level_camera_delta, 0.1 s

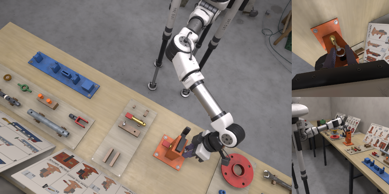R 237 830 124, -44 89 -11, -48 -33 -81, 28. Base. Camera 987, 7 91 40, 100 -8 0

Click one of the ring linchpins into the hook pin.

R500513500500500500473 B500500500
